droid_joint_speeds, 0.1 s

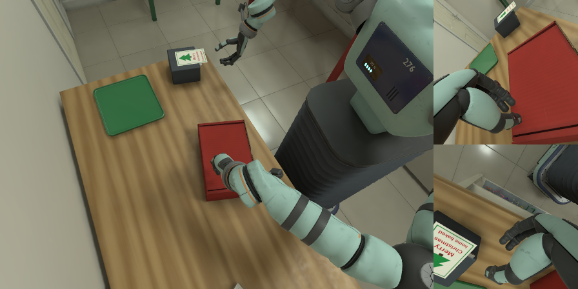R joints 25 104 -54 136 -151 41 75, 384 -378 118, 93 -6 -36, -34 24 -91, 36, tips 13 15 105, 18 64 105, 3 64 105. L joints 70 50 -65 91 110 -61 -8, 512 82 137, 0 -1 -100, -30 95 0, 12, tips 13 -27 105, 18 -52 105, 3 -52 105. Torso joints 300. Base. Camera 628 311 759, -17 -45 -87, -96 28 5

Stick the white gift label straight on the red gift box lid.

[-0.29, 0.15, -0.08, -0.08, -0.56, -0.34, 0.23, 0.55, 0.000, 0.000, 0.000, 0.000, 0.000, 0.000, 0.000, 0.000, 0.000, 0.00, 0.01, 0.00, 0.01, 0.00, 0.00, 0.01, 0.85, 0.000, 0.000, 0.000, 0.000, 0.000, 0.000, 0.000, 0.000, 0.000, 0.000, 0.000, 0.000, 0.00]
